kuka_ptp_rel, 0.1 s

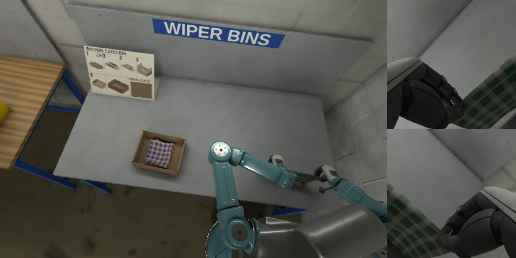R joints 56 47 -47 143 39 -107 68, 418 -187 972, 3 0 -100, 100 -1 3, 0, tips 16 41 123, 20 55 125, 4 55 124. L joints 93 24 -88 130 48 -102 101, 420 43 972, 3 0 -100, -100 1 -3, 0, tips 16 -42 123, 21 -56 125, 5 -57 124. Torso joints 281. Base. Camera 46 424 1978, 44 5 -90, 19 -98 5

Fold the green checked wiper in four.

R: PTP_REL {A1 1.29, A2 -0.58, A3 -1.53, A4 0.06, A5 0.10, A6 -0.45, A7 1.25}
L: PTP_REL {A1 0.01, A2 1.06, A3 0.05, A4 0.79, A5 0.03, A6 0.16, A7 -0.22}
L: GRIP(0.2)
